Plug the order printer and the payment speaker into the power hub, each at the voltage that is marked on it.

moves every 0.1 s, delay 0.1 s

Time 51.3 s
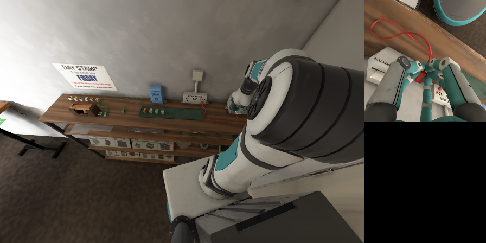C555 R578631360507599514412499547012t500487643i511496641m507509641r495516644l486490644e531528267

R526518501510496496500m498498500l506507497
R524531513506494497500t500502499i497501498m498497499l506507496
R521541520502494499500t500502499i497501498r501490496l507507496
R516544520498495501500t500503499
R510543517495497503500
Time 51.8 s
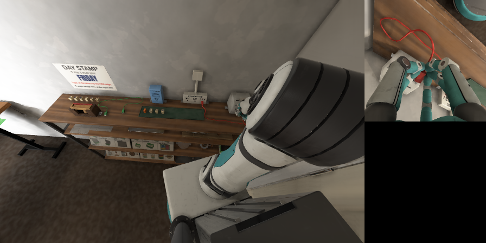C555 R590646364508596527408497539011t500487643i510496642m506509642r495516644l486490644e539528281

R505538513494498503500r501490496
R503531509495499503500t500494503i508498505m505506504r496500502l496502502
R501522504496500503500i509497506m505506505r495500503l496503503
R500515501497500502500i509498505r495499503l495504503
R500507501t500498501i503499502r495497501l497505502
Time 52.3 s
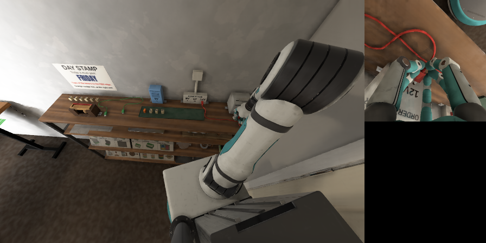C555 R592664369502598518407495537020t500483646i517494646m510514646r491518647l483490647e550533297

Rr496495500l499506500
Rr497494499l500506499
Ri501500500l501506499
Rr498493498l502507498
Rr499492497
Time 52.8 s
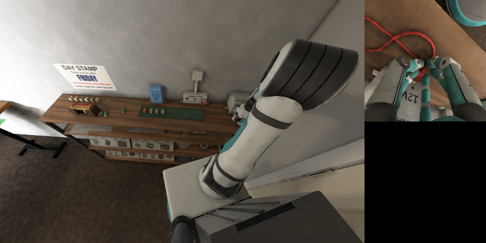C555 R592665369502598517407495537023t500482646i517494647m511515647r488519649l479492649e550533297

R499498502l503507497
R498497504499500500500i500499500r499491496l504508497
R498496504i499500500r499491496l504508497
R498496504i499500500r499490496l505509497
R498496503i500501500l505509496
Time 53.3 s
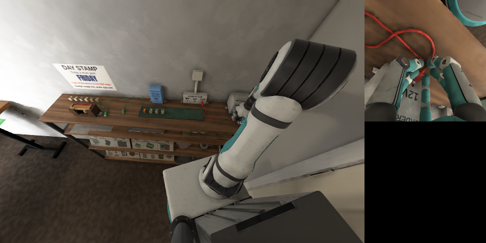C555 R592663371502599516407495537023t500482646i517494647m511515647r488518647l480492648e550533298

R499497502r500489496
R500498502l506510496
R500499502r500488496l506510496
R500498501503500500500i500499500r500487495
R500496501505500500500l506511496
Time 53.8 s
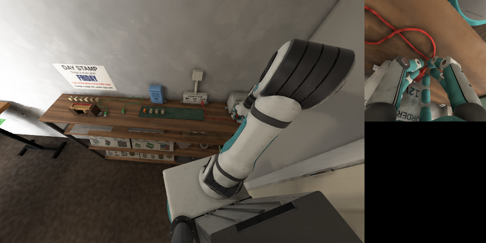C555 R591663372502598518407495537022t500482646i518495647m511515647r489518647l481492647e550533297

R500495500507500500500r499487495
R500495500508500499500l506512495
R500496500506500499500r499486495l506513495
R501496501504500500500
R501498501503500500500i498501499r498485495
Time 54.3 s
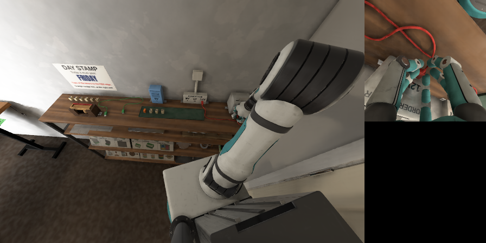C555 R592661373502596528407492536022t500482646i519494647m511515647r490517647l482492647e548532294

R500499500l506514495
hold
Rr497484494l506515494
hold
Ri497501499r497483494l507515494
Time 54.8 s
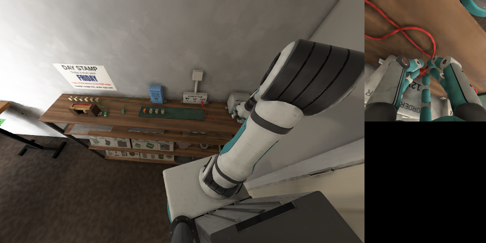C555 R592661373502596529407491536022t500482646i518494647m511515647r490517647l482492647e548531294

Rl507516494
Rr497483493
Rr496482493
Rl507517494
Rr496482493l507517493
R499500502504500500500r496481493l507518493
R499500504507500500500r496481492l508518493
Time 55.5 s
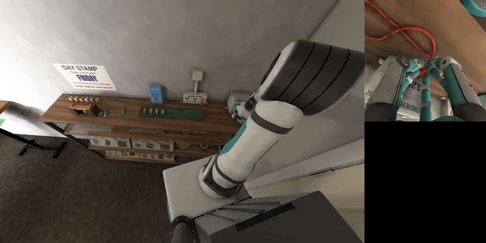C555 R591661373502596530407491536022t500482646i518494647m511515647r490517647l482492647e548531293

R500500505508500499500r495481492
R501500506507500499500i497500499l506519493
R501500508505500499500r494481493
R501499508r493481493l505521494
R502499509501500500500i496500498r492481494l504521494
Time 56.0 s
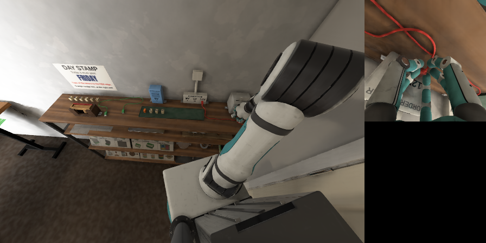C555 R591661376503592539407488535020t500482646i519494647m511515647r493516645l485491645e548531293

R503499510r491481494l502521495
R502500509r490481494l502522495
R500499507i495501498r489481494l501522495
Ri494501498
R501499505r487481495l499523495
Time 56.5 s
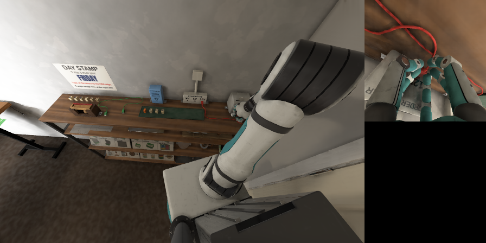C555 R591661377503592539407488535020t500482646i520494647m511515647r493515645l486490645e548532295

R501499501i493501498
R501499497r486481495l498524495
R501499495i493501497r486480494l499525495
R501499496l500526494
R500498498i495501498
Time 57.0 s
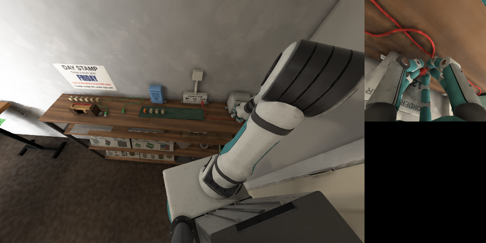C555 R591661375503592539407488535023t500482646i516494646m511515647r487517648l480493648e548531292

Rr491477492l504525492
Ri498501499r493476491l506525491
hold
Rt500501500i499500500m499499500r498484494l506515494
R501499502t500502499i497501499m497497498r504490495l509506495
R500499503t500506497i493503496m494492495r509488493l514505493
R500499503t500509495i487504492m492489492r511484490l518507490
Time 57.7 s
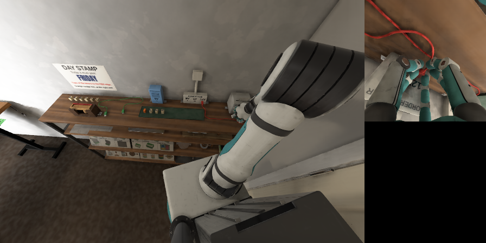C555 R591661375503592539407488535021t500483646i515495646m509513646r488518648l480492647e548531292

Rm493491494r509484491l516508491
R500499498t500500499i492502495m499499498r504490494l508506494
R500500497t500488503i505498499m507509502r496501498l497502498
R500500497t500481504i514495501m512517504r490508500l488499500
R500500496t500483504i515495502m512516505r489509501l487499501
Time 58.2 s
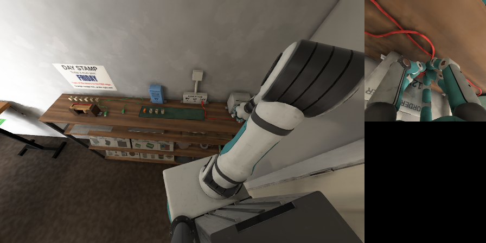C555 R591662375503592540407488535018t500483644i516495645m508511642r491518645l482490645e548531292

R500500497t500490502i515495502r489508502l487500502
R499500497i506498501r495504501l494500501
R499497496r499501500
R499493495i499500500l501500500
R499485493500501502500
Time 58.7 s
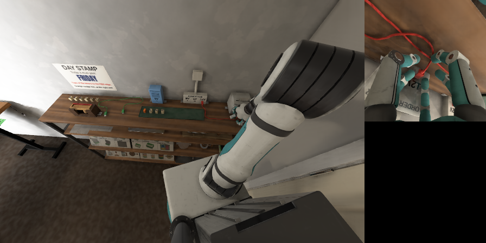C555 R591661373503592540407488535046t500469647i530490647m518524647r481526646l470490647e547531290

R498476491499502503500
R495467487496501503500
R492460484493501504500
R487456482489500503500
R483457483486500501500
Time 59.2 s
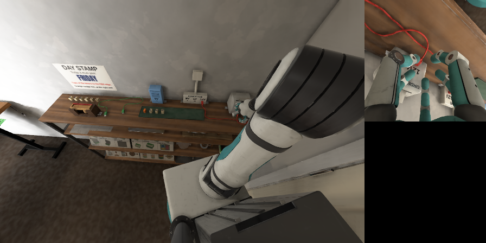C555 R588645367499594533409485538046t500469647i530490647m518525647r481526646l471490647e537528277

R481464486486499499500
R481471490489498498500
R484480494493498498500
R488487497496498499500
R494494499
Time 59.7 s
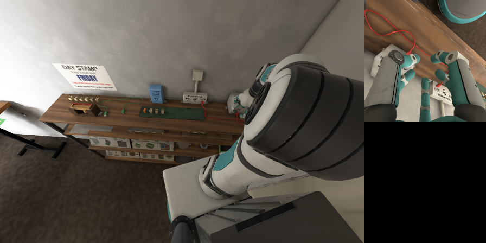C555 R579629360501599515408495538046t500469647i530490647m518525647r481526646l471490647e532528269

R498498500499499500500
R500500500
hold
hold
hold
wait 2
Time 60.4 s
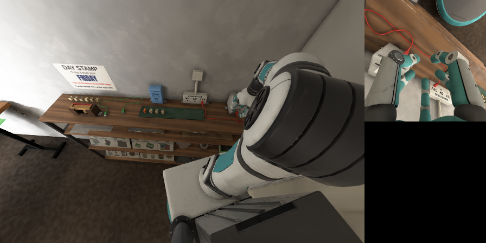C555 R578628360501599514407496537046t500469647i530490647m518525647r481526646l471490647e531528269

R500500501
hold
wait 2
B500502500
B500507500
B501516500
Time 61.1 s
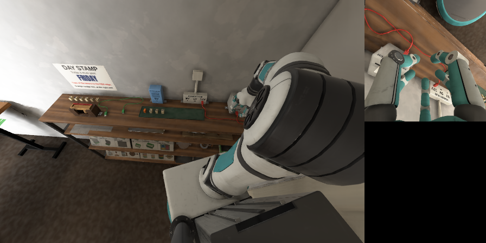C555 R577628360501599514407496537046t500469647i530490647m518525647r481526646l471490647e531528269

B502526500
B502535500
B502542500
B502549500
B503555500
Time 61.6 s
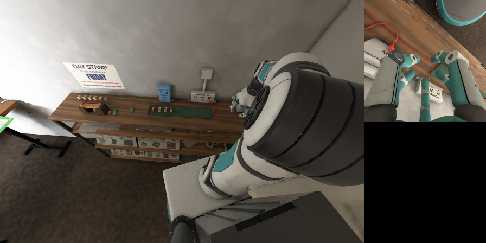C555 R577628360501599514407496537046t500469647i530490647m518525647r481526646l471490647e531528269

B503560500
B503563500
B503566500
B503568500
B503568500
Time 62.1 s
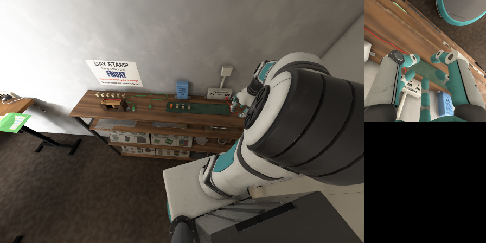C555 R578628360501599514407496537046t500469647i530490647m518525647r481526646l471490647e531528269

B504567501
B504565501
R501500500 B503561500
B503556500
B502551500
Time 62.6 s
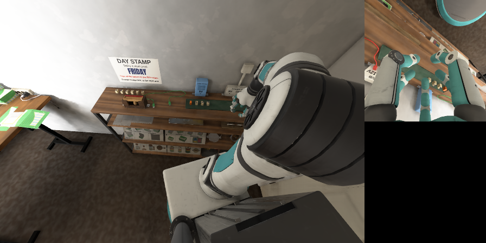C555 R578628360501599514407496537046t500469647i530490647m518525647r481526646l471490647e532528269

B502544500
B502537500
B502528500
B501519500
B500510500
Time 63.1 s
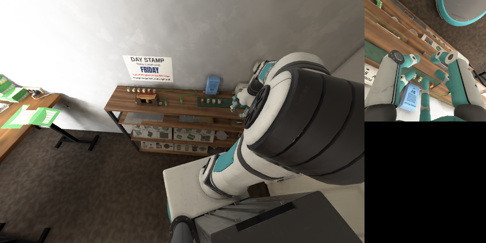C555 R578628360501599514407496537046t500469647i530490647m518525647r481526646l471490647e533528269

hold
hold
hold
hold
R495501502500504501500t500499500i501500500m501502500r500501500l498500500
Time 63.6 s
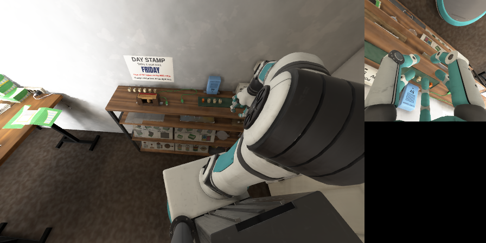C555 R578628360501599514407496537046t500469647i530490647m518525647r481526646l471490647e532528269

R491502505500508501500t500495500i505499500m503505500r498503500l495499500
R486502508500512502500t500492500i508498500m505507500r495506500l492498500
R481501510501515503500t500493500m505506500l493498500
R476500513501520503500r497504500l495498500
R471500516501523504500
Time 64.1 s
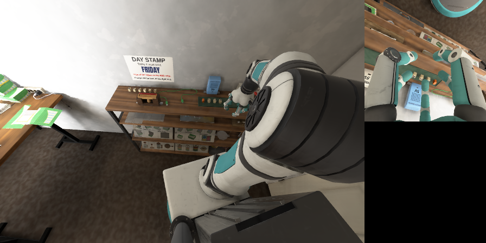C555 R569629365501599514420492559062t500461647i537488647m523532647r477531646l463488647e532528269

R469501518502524504500
R469501519502524504500
R468502520501524505500
R467503521501524506500
R466504522501524506500
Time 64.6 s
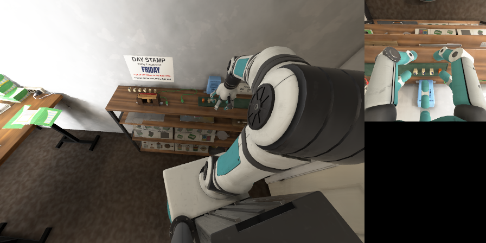C555 R551630376500599516455486588064t500461647i538488647m524532647r477532646l462488647e534528274

R466504522501525506500
R466505524501525506500
R466506525501525506500
R466507525501526506500
R467507525500526506500
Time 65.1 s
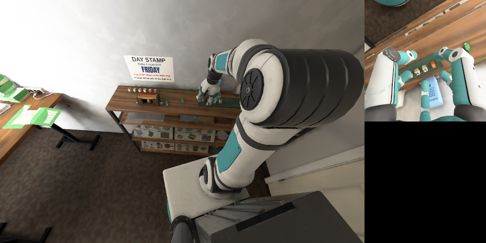C555 R532633389499598517502483598064t500461647i538488647m524532647r477532646l462488647e534529286

R467508526500526506500
R468509527501527506500
R469510527501528507500
R469510526501528507500
R470511526501529507500
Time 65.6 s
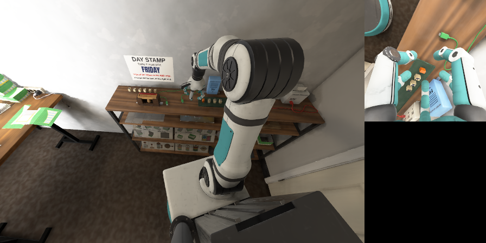C555 R514639404497598518552486584064t500461647i538488647m524532647r477532646l462488647e530533302

R472512526501530507500
R475512525501530507500
R476513524501530507500
R479514522501531508500
R482515520501531508500
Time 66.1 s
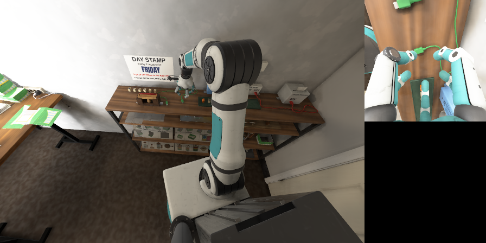C555 R500647418496598521591495541064t500461647i538488647m524532647r477532646l462488647e524540316

R486515518501530507500
R489515514500527506500
R494513510500523505500
R499511506500519505500
R501508503500514504500
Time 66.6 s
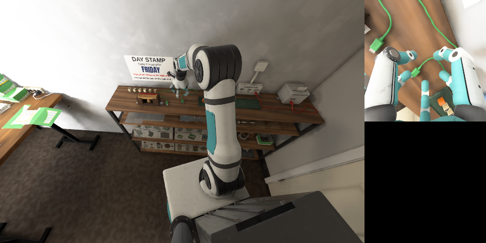C555 R495655425496597522600505495064t500461647i538488647m524532647r477532646l462488647e521545324

R502505501499509502500
hold
R502500500500501500500
hold
R501499499
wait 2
